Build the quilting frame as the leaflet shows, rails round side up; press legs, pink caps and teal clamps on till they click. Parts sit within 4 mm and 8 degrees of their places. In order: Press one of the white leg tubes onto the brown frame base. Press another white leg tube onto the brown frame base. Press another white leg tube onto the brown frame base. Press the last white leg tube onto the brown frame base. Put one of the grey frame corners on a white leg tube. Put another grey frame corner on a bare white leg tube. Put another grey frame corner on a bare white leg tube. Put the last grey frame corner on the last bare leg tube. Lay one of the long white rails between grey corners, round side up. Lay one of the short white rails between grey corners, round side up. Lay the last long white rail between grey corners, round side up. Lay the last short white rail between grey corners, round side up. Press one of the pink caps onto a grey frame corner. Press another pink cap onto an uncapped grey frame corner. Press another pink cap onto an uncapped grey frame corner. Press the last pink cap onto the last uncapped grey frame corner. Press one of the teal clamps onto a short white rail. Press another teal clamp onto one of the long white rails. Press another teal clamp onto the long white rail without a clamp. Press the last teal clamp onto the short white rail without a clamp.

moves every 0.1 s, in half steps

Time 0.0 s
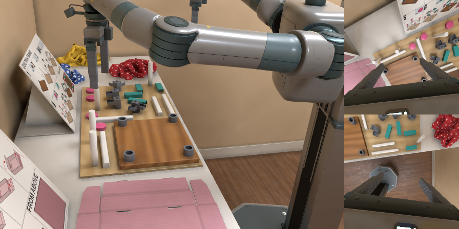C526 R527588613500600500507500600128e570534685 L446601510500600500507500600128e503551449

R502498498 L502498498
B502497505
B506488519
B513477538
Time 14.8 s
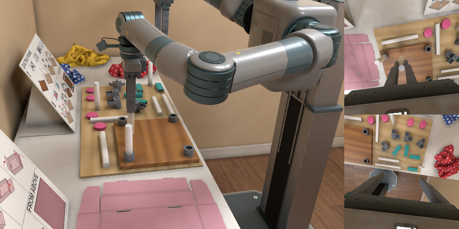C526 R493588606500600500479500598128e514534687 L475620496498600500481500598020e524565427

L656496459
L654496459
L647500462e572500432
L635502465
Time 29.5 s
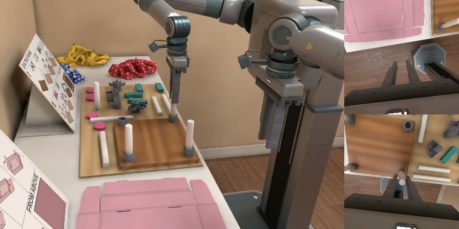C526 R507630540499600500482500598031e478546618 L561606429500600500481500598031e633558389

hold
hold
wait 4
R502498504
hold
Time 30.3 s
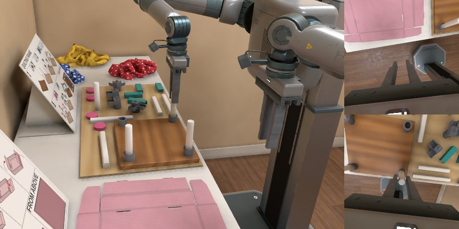C526 R507630541499600500482500598031e478546618 L561606429500600500481500598031e633558389

hold
hold
R500472502
R496444504
R475408511500508500500
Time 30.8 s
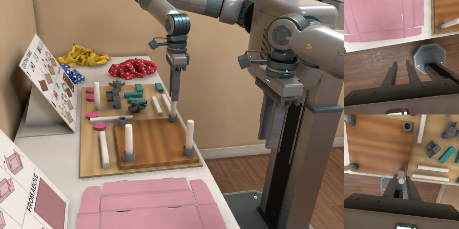C526 R506627541499600500482500598031e478544619 L560606429500600500481500598031e633558389

R447396522500516500500
R409418536500528500500e517460568
R378456549500536500500e514488574
R359492557500542498500e512508574
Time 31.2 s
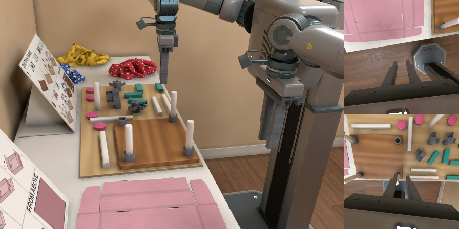C526 R494613545499600500495500600031e481536629 L561606429500600500481500598031e633558389

R351512558500544500500
R349518558500544500500
R349518558500544502500
R348520560500546502500
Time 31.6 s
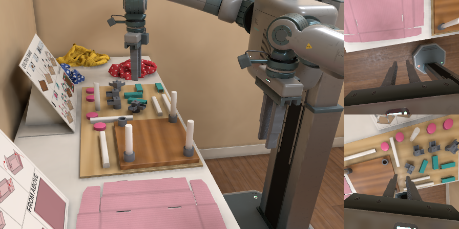C526 R468615555501600500520500598031e482540638 L560606429500600500481500598031e633558389

R350520560500546502500e499522512
R357520556500544502500e496518500
R368520550500538502500
R389520542502532502500
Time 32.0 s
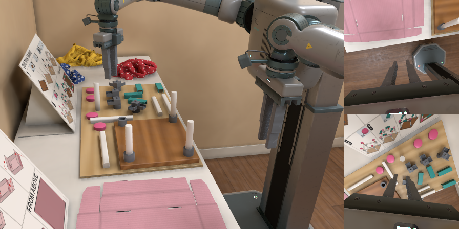C526 R444619564502600499545500590031e482544640 L560606429500600500481500598031e633558389

R412522532502526504500
R441522524502518504500
R466520514500510504500
R485512508
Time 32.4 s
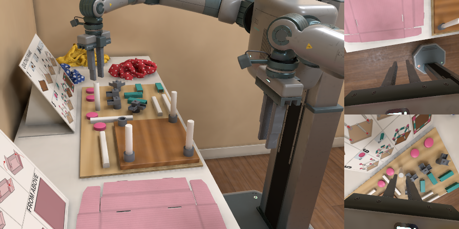C526 R432622568501600500555499583031e481547638 L560606429500600500481500598031e633558389

R496506504500502502500
hold
hold
hold
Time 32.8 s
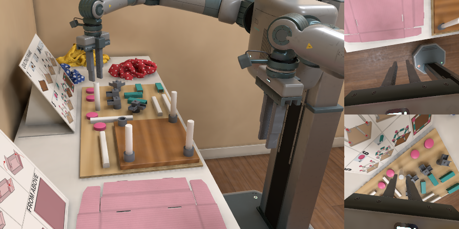C526 R431623569500600500556500583031e481548638 L561606429500600500481500598031e633558389

R502514500
R502528500
R502544500
R502546500
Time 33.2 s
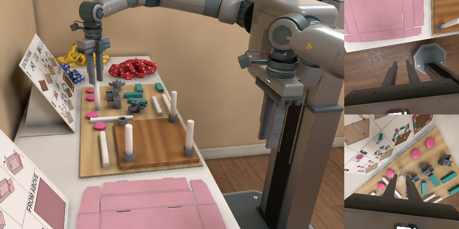C526 R431627568500600500556500583031e480550637 L561606429500600500481500598031e633558389

R502542502
R502536502
R502524502
R502516502
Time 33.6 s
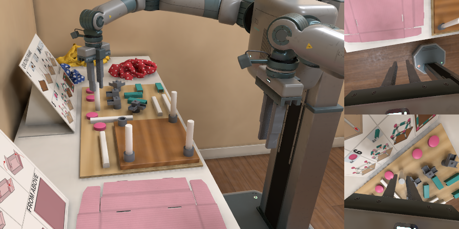C526 R431634568500600500556500583031e480553637 L561606429500600500481500598031e633558389

hold
hold
hold
R502498502500500500469
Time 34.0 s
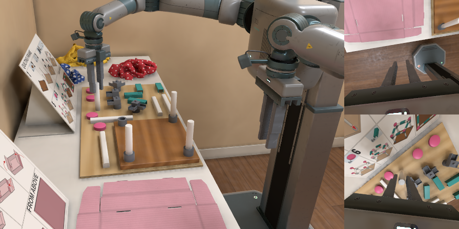C526 R431635568500600500556500583031e480554637 L561606429500600500481500598031e633558389

hold
hold
hold
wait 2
R509480491
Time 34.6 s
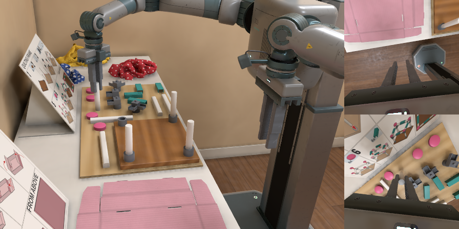C526 R431635568500600500556500583020e480554637 L561606429500600500481500598031e633558389

R521460476
R546444445
R570442415e495460455
R588446393
